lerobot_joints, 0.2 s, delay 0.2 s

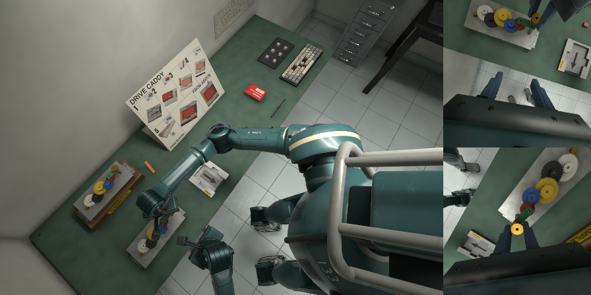R joints 62 22 -63 78 -119 99 -56, 526 -125 105, 0 -2 -100, 97 23 -1, 24. L joints 50 17 -64 115 -140 97 43, 408 -20 140, 32 -23 -92, -57 -82 1, 59. Torso joints 433. Base. Camera 319 9 961, -1 -41 -91, -100 6 -2
{"right_j1.pos": 62.0, "right_j2.pos": 22.2, "right_j3.pos": -63.0, "right_j4.pos": 78.4, "right_j5.pos": -119.3, "right_j6.pos": 99.4, "right_j7.pos": -55.6, "right_grip.pos": 22, "left_j1.pos": 49.6, "left_j2.pos": 16.8, "left_j3.pos": -64.4, "left_j4.pos": 114.9, "left_j5.pos": -139.6, "left_j6.pos": 97.0, "left_j7.pos": 42.6, "left_grip.pos": 54, "t1.pos": 432.8, "forward.pos": 0.0, "left.pos": 0.0, "turn_left.pos": 0.0}

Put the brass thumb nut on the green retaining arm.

{"right_j1.pos": 61.8, "right_j2.pos": 22.2, "right_j3.pos": -63.2, "right_j4.pos": 78.0, "right_j5.pos": -119.4, "right_j6.pos": 99.0, "right_j7.pos": -55.8, "right_grip.pos": 12, "left_j1.pos": 49.6, "left_j2.pos": 16.9, "left_j3.pos": -64.4, "left_j4.pos": 114.9, "left_j5.pos": -139.6, "left_j6.pos": 97.0, "left_j7.pos": 42.6, "left_grip.pos": 54, "t1.pos": 432.8, "forward.pos": 0.0, "left.pos": 0.0, "turn_left.pos": 0.0}
